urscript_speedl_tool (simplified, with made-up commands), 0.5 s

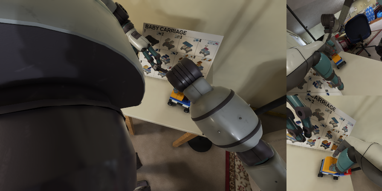R 181 541 346, 0 100 0, 63 0 78, 22, tips 20 29 155, 25 89 159, 9 54 89. L 14 503 454, 30 92 -26, -69 40 60, 119, tips 21 14 152, 30 -130 153, 6 -130 155. Base. Head 67 62. Camera 1443, 0 88 48, 100 0 0

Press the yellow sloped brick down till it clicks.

right: speedl(in_tool([-0.012, 0.022, -0.040, 0.00, -0.05, -0.68]), a=5)
right: rq_move(104)
right: set_thumb([0.000, -0.029, -0.004])
right: set_index([-0.004, 0.018, -0.005])
right: set_middle([0.000, 0.000, 0.000])
left: speedl(in_tool([0.000, 0.000, 0.000, 0.00, 0.00, 0.00]), a=5)
left: rq_move(0)
left: set_thumb([0.000, 0.000, 0.000])
left: set_index([0.000, 0.000, 0.000])
left: set_middle([0.000, 0.000, 0.000])
set_base([0.000, 0.000, 0.000])
set_head([0.00, 0.00])
